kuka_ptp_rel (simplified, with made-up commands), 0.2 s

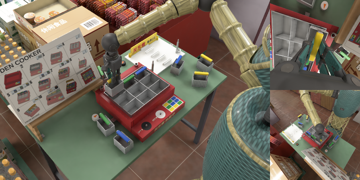R joints 118 25 58 95 -65 -70 -24, 774 -47 214, 0 0 -100, 99 -13 0, 16. Torso joints 666. Base. Camera 79 664 1233, 41 -52 -75, -79 -61 0

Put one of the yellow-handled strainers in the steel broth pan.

PTP_REL {A1 -0.58, A2 0.01, A3 -0.98, A4 0.72, A5 -0.91, A6 1.97, A7 1.02}
GRIP(0.0)
